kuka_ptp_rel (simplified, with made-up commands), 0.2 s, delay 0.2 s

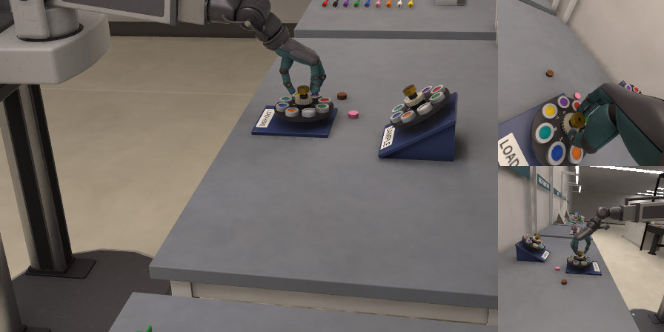R joints 4 82 47 17 -49 -31, 667 16 93, -1 -2 -100, 94 34 -2, 35, tips 15 22 122, 21 72 123, 4 72 123, -12 73 119, -28 75 108. Torso joints 708. Base. Camera 969 -1817 831, -21 87 -45, 98 20 -7

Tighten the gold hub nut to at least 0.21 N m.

PTP_REL {A1 1.02, A2 0.57, A3 44.9, A4 3.57, A5 -15.10, A6 -21.06}
GRIP(35.1)
